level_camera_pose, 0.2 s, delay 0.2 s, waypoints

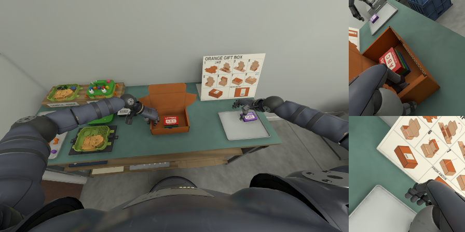R 392 582 421, 0 100 -1, -15 1 99, 75, tips 15 1 125, 21 92 126, 4 91 126, -13 92 122, -28 93 108. L -136 628 367, -7 100 1, -100 -7 -2, 4, tips 16 -33 124, 23 -53 125, 5 -52 124, -10 -44 56, -22 -41 50. Base. Head -6 56. Camera 669, 0 83 56, 100 0 0
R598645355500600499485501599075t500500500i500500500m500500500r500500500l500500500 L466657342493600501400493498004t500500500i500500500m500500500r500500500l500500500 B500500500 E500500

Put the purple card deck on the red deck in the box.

R620649359501600500491500600075i500501500l500501500 L466657342493600501400493498000t501483494i499508497m500508495
